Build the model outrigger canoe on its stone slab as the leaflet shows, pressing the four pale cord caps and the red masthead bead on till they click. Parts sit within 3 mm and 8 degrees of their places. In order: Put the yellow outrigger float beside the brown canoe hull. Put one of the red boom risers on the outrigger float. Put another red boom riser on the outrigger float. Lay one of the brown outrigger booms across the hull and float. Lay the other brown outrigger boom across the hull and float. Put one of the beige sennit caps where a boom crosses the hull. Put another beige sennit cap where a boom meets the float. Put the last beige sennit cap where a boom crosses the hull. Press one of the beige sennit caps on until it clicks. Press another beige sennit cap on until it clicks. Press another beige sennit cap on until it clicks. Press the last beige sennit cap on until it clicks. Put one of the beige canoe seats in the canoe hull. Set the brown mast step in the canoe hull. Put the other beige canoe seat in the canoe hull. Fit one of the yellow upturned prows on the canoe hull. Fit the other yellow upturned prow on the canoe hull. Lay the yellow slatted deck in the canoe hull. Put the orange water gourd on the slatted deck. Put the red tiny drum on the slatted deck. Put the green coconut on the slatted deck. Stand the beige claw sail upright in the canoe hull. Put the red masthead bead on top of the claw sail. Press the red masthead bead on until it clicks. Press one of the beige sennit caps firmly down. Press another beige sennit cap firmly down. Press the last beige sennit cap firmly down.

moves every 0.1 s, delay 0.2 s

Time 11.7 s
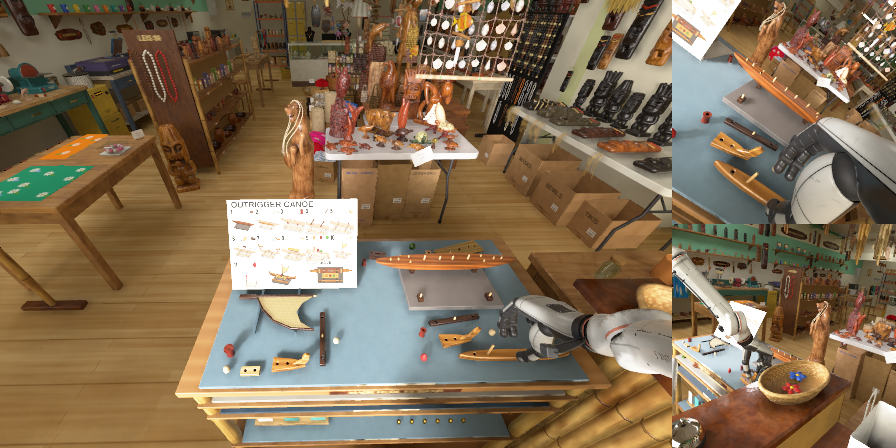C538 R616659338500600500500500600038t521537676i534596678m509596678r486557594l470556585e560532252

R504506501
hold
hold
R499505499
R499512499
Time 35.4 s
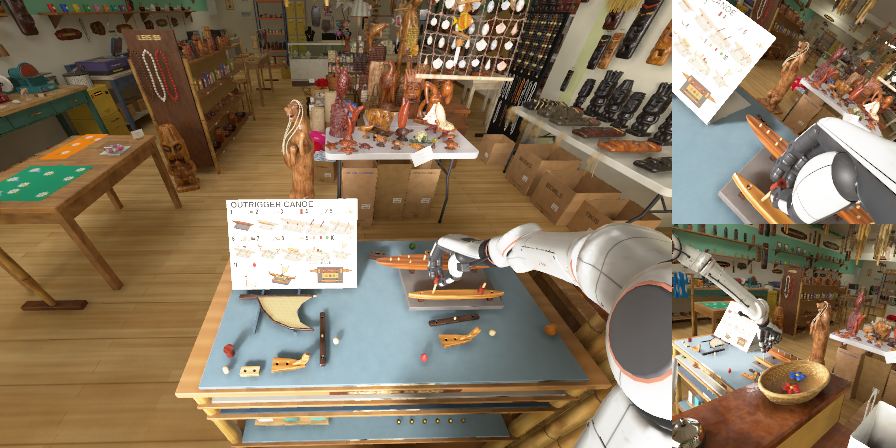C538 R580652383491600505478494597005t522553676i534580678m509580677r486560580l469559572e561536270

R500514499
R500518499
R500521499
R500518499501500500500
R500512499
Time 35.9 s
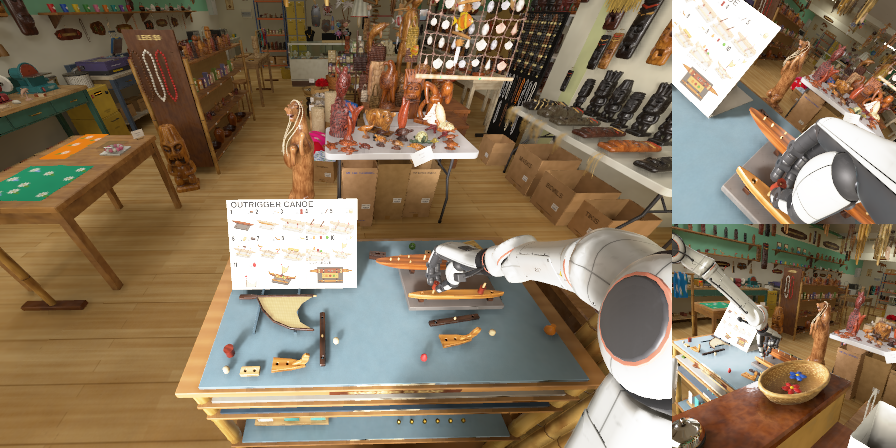C538 R580658383491599505478493597006t522553676i534580678m509580677r486560580l469559572e563537273

R500506498
hold
hold
hold
R500500499t500508498i499495499m500496499
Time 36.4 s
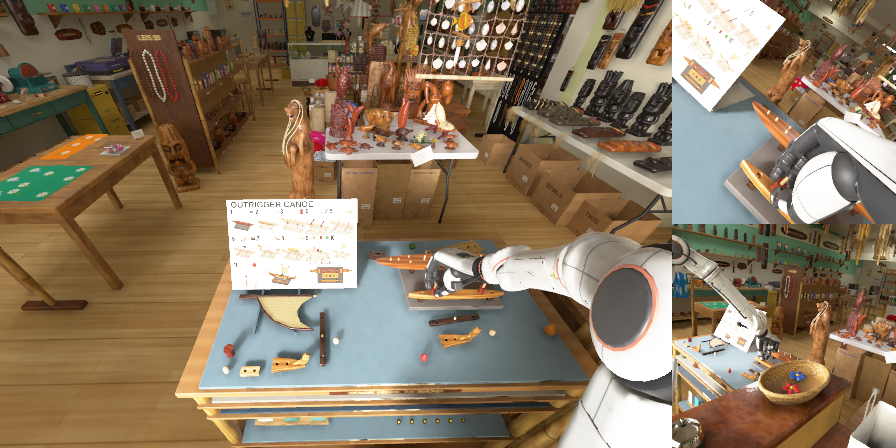C538 R580664384491599506478492597005t522554676i534581678m509580677r486560580l469559572e564538276

R500499499t500499500i500499500m500499500
Ri500501500m500501500
Rt500499500i500502500m500502500
Rt500499500i500502500m500502500
Rt500498500i500503500m500503500
Rt500491500i500508500m500509500r500500504l501498504
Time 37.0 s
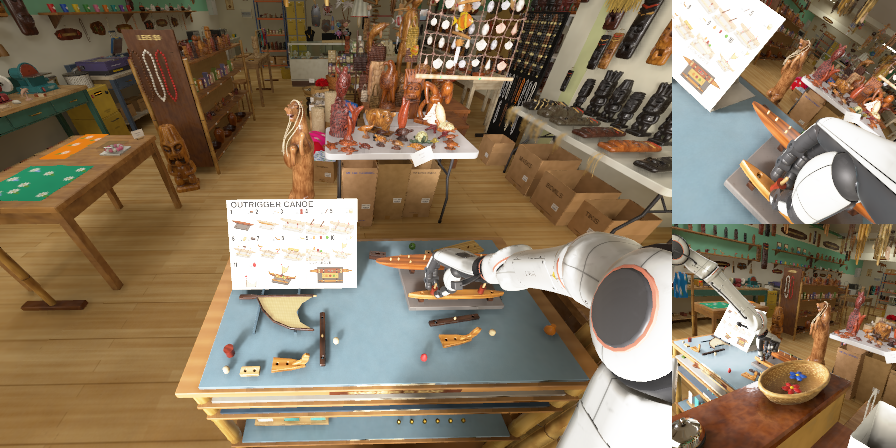C538 R580664384491599506478492597009t522551676i534583678m509581678r486560580l469559572e564538276

Rt500493500i499506500m500508500r500498505l500498504
Rt500495500m500505500r500496506l501497508
R500498499r500498507l500499505
R500493499r500499506l501500504
R500488499r500501505l501500502
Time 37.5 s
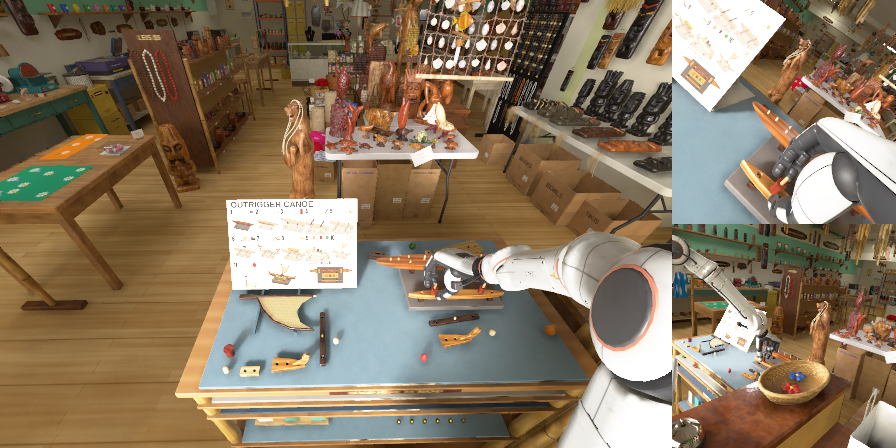C538 R580664383491599506478493597025t521544676i533590678m509591678r486557586l469556579e564538276

R500481499r500500503l501500502
R500478499r500500503l500500502
R501481499l500500502
R500488499
R500494499l501499501
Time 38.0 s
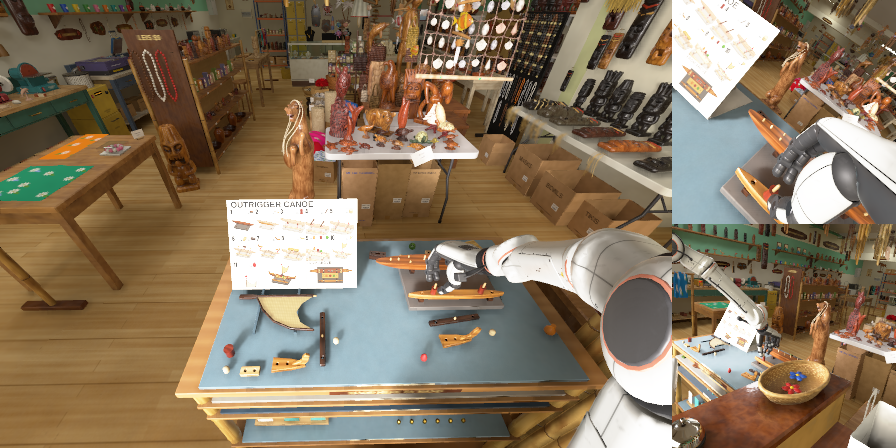C538 R580656384491599506478492597026t521543676i533590678m509591678r486557593l469556583e562536272

hold
hold
Ri500501500
Rt500493502i500509502m499495497
Rt499476504i497528504m498479479
Rt500461502i494544501m499471454
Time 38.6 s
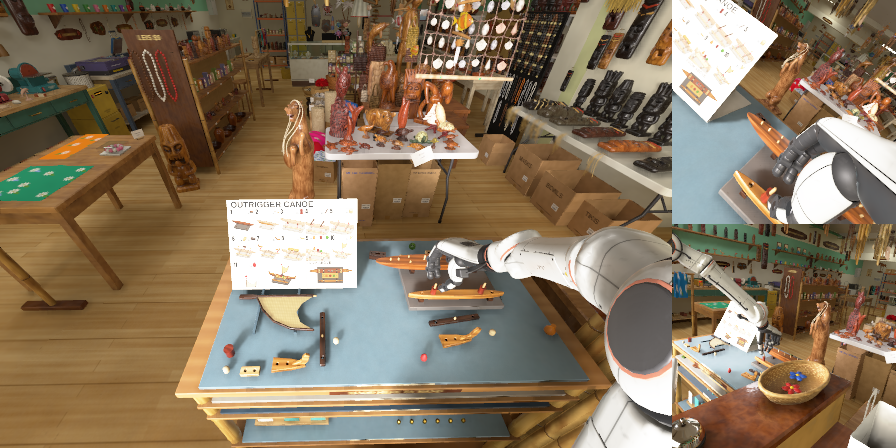C538 R580654383491599506478492597026t521543676i533590678m509591678r486557594l470555584e562536270

Rt500452497i490544496m501481445
Rt501466495i492528494m502495455
Rt501481496i495513496m501501477
Rt500494498m500500490
hold
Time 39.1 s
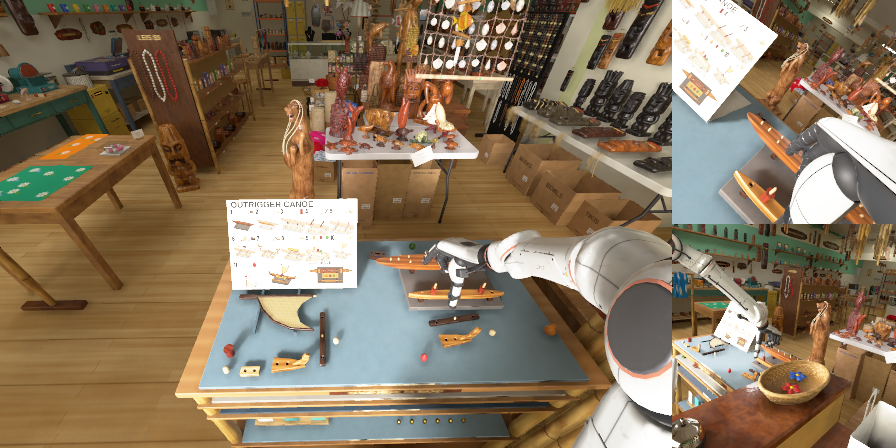C538 R580654383491599506478492597095t522488676i523647677m509562611r486557594l470555584e562536270

Rt500507501i500497501m500500499
R500499498500501500500t500512502i499492502
R501499498500502500500t500516501i499489502
R501500498500504499500t500513500i500489501
R502501497499506499500t500510500i500489500
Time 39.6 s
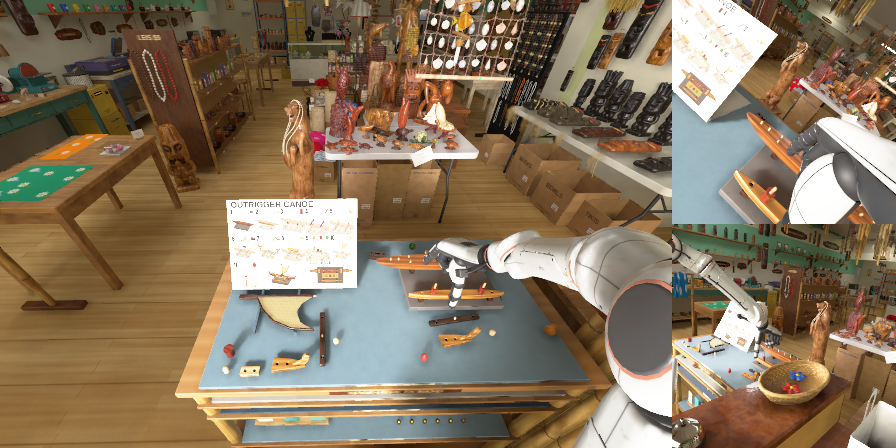C538 R580654383491599506479493598087t522494677i521642678m509562606r486557594l470555584e562536270

R502501496499508498500t500511500i500490500
R503501495499509498500t500514500i500490500
R503501495499509498500t500512500i500490500
R503501495499510498500t500509498i500490500
R503502494498510498500t500508492i500490498
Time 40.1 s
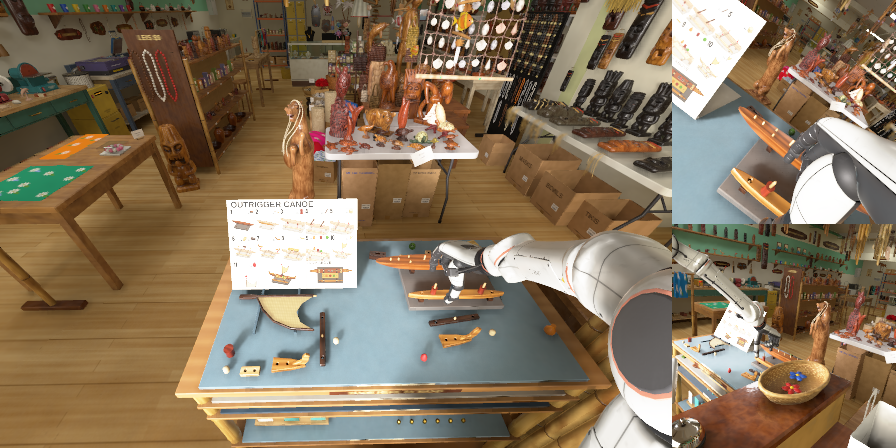C538 R581655382494600505493495600057t522515677i521624678m509562606r486557594l470555584e560535268

R503502495498510497500t500509484i500489491
R503502495498510497500t500506487i501488482
R503502495498510498500t500503491i502489481
R503502495499509498500t502506492i502490488
R503502496499509497500t502511494i501490496
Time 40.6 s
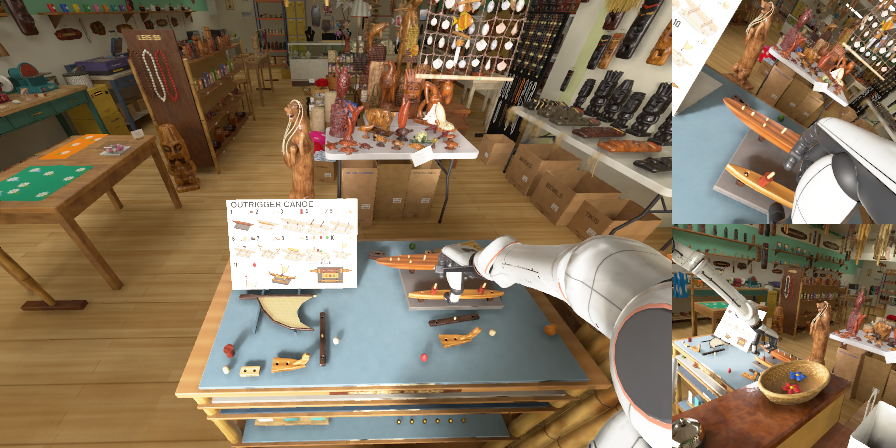C538 R583657379498600502510498599034t522529662i522606668m509562606r486557594l470555584e557534265

R503502495498509497500t502511496i502489500
R503502496498509498500i501494500
R503502496499509498500i501495500
R503502495499509498500i500497500
R503501495498510498500t500501500i500497500
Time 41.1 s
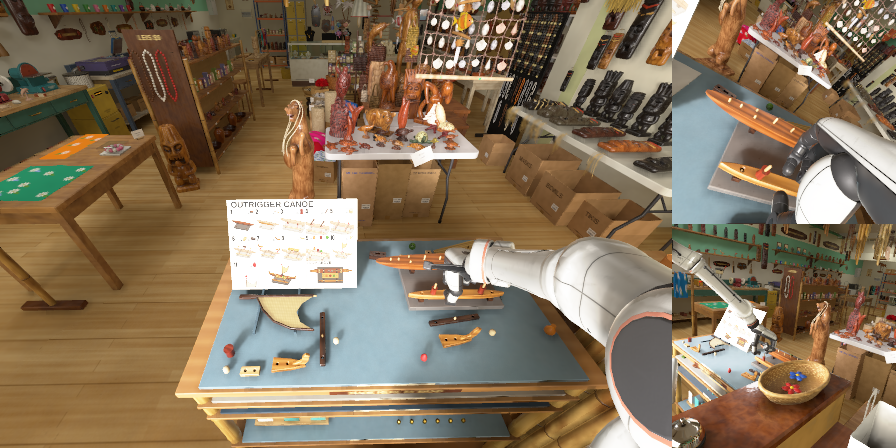C538 R585658377502600499529500596013t524541654i525590657m509562606r486557594l470555584e556533264

R504501495498510498500t500503500
R504502496498510498500t500504500
R504503495498510498500t500501499i500498499r500500499
R504502495498510497500t500503499i501494498m500500497r500501497l500501498
R504502495498510497500t500499500i500499500m500500499r500501500l500500501
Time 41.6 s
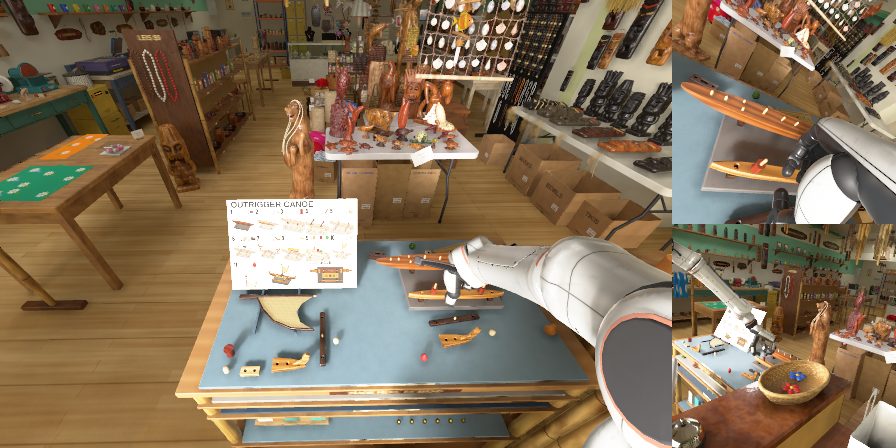C538 R587660375504600495546502589008t525545654i525587657m509562606r486557594l470555584e554533264

R503502496499510498500t500503499i500497499m500500499r500500499l500500499
R504502496499510498500t499501501i499503501m500500502r500500501l500500501
R504502495498510498500t500501501
R503503495498510498500
R503504495498510497500
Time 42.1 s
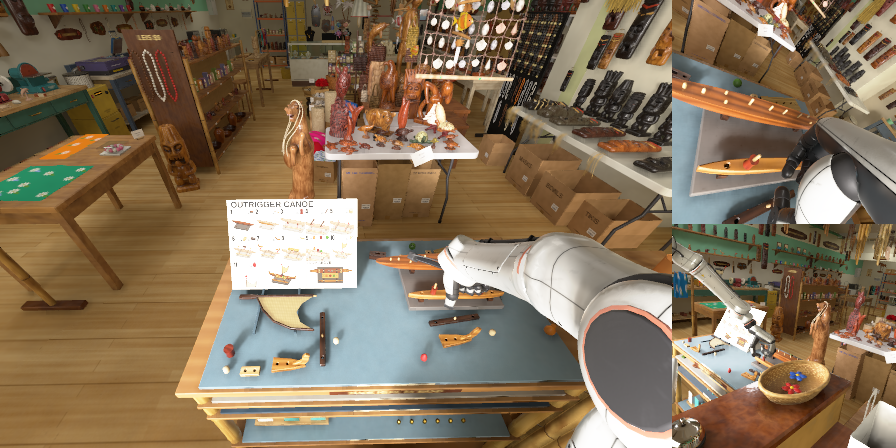C538 R589661372507599492563502578005t524547654i525585656m509562605r486557593l469556584e554534267

R503504495498510497500
R504504495498510498500
R504504495498510498500
R504505495498510498500
R503505496498510498500
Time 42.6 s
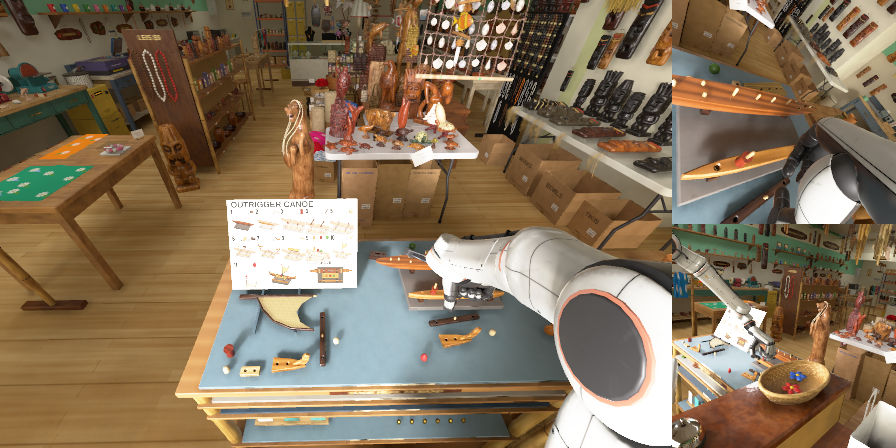C538 R591663370508599487577502564006t525547655i525587656m509562605r486557593l469556584e553535271

R504506496498510498500
R504507495498509498500
R504508495498509498500
R503508496499508498500
R502509497499507499500
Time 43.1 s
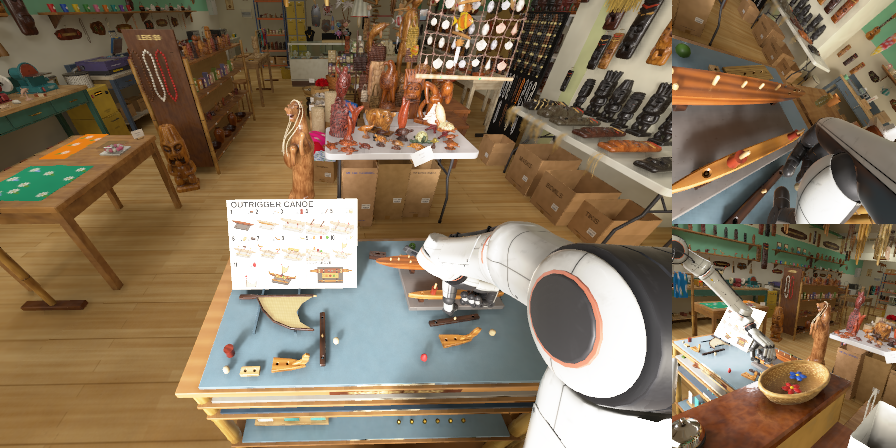C538 R593667367509598482587501548006t525547655i525587656m509562605r486557593l469556584e553538277

R502509498499505499500
R502509498499503499500
R501506498
R500503498
hold
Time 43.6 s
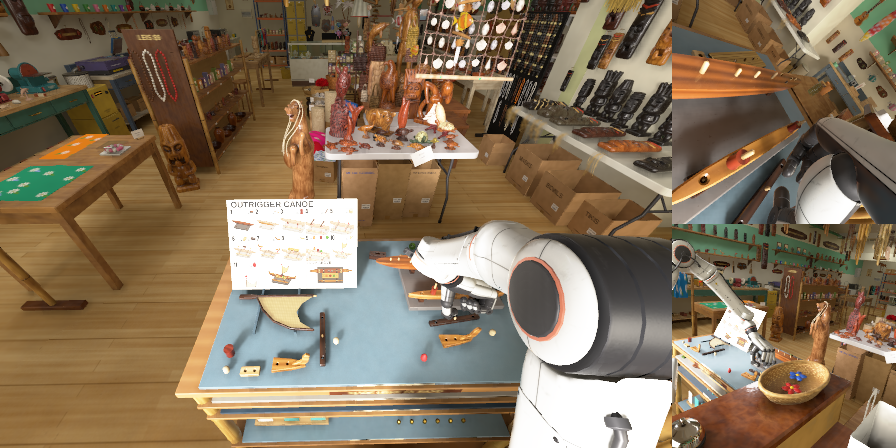C538 R594672366509597479592500539006t525547655i525587656m509562605r486557593l469556584e553540283

hold
hold
R501508499
R501517499
R501519499
R500515499
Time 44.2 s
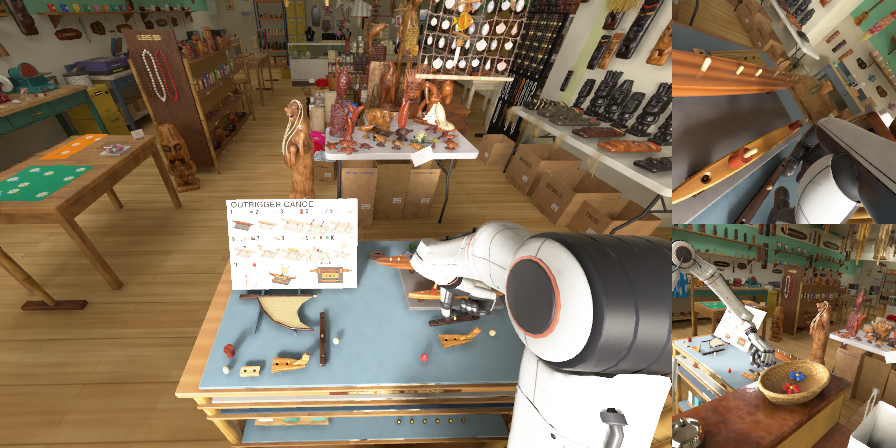C538 R594673366509597479592500539006t525547655i525587656m509562605r486557593l469556584e553541285

R500508499
hold
hold
Rt500503500i500498500
Rt500505500i501496500
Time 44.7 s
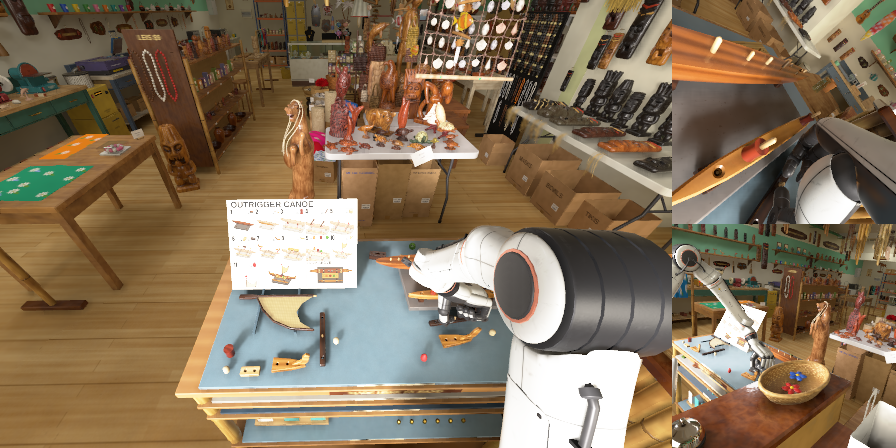C538 R594681366509597479592500539006t525547655i525586656m509562605r486557593l469556584e553544289

Ri501496500
Rt500504500i501496500
Ri500496500
Rt500503500i500496501
Rt500503500i500496501
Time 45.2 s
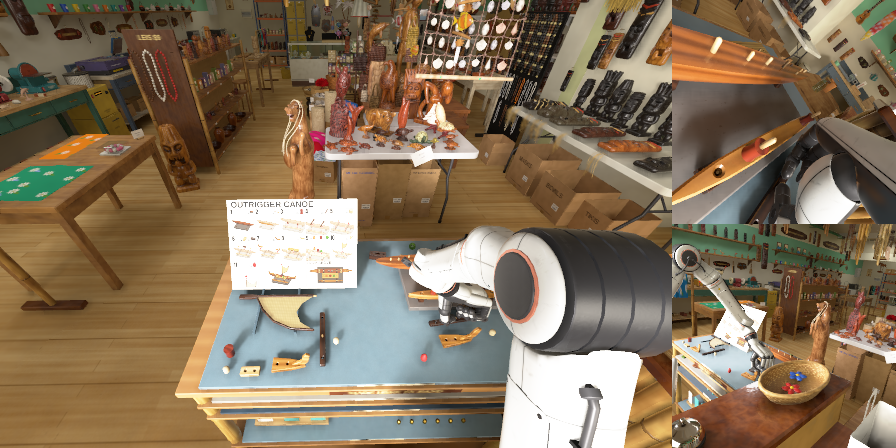C538 R594681366509597479592500539000t525551655i526583656m509562605r486557593l469556584e553544289

Rt500498500i500496501
Ri500495500
Rt500504498i500497498m500500499r500500499l501500499
R499500498t500506498i500497498m500500496r500500497l501500497
R495500496m500500496r500500496l501500496
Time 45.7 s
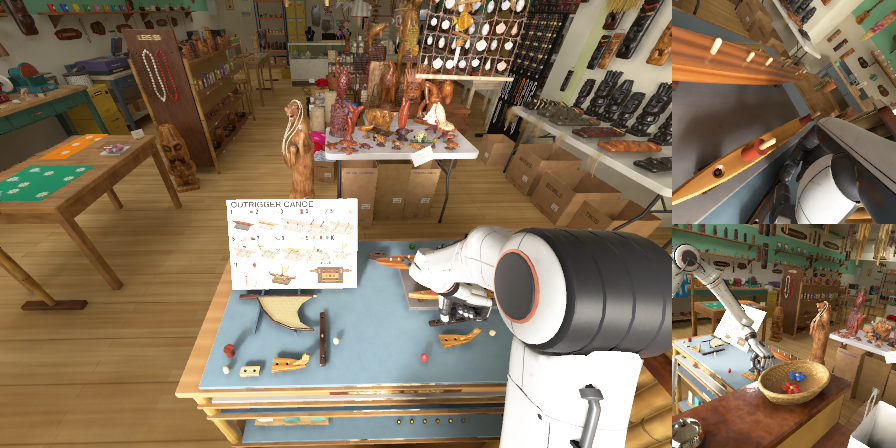C538 R594680366509597479592500539000t525552655i526576657m509562605r486557593l469556584e553543289

R490500494m500500496r500500496
R486500492m500500496r500501497l500501497
R483500491
R482500490
R482500491i501497498
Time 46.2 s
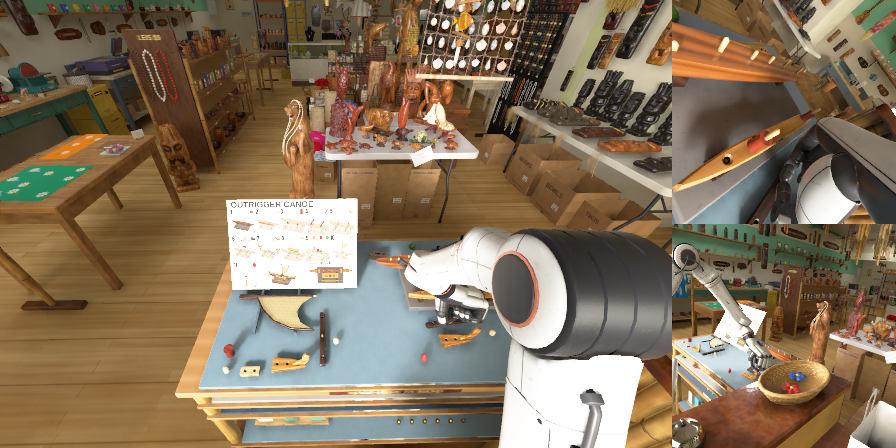C538 R591681365509597479592500539000t524555654i526576656m509562600r486557589l470556580e552543288

R482500491
R482500491
R482500491
R483500491t501504499i500495498m500501499r499500498l500500499
R486499492
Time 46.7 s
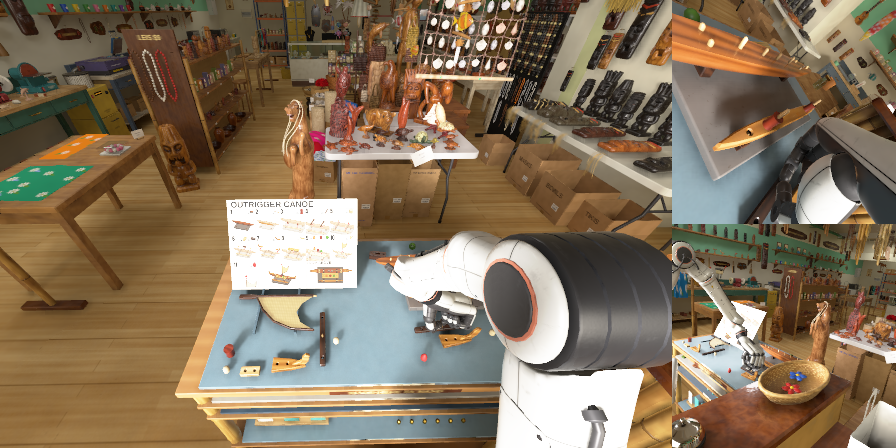C538 R582681361509597480592499540000t524555654i527577656m509562598r486558588l470557579e548541285

R489499494t501505498i501494497m500500497r500501497l500500498
R494500496t501506497i501493496m500500497l501501498
Rt501505498i501494497m500500496r500501497l501501497
Rt501504499i501495498m500500496r499501496l501501497
Rm500501496l500501497
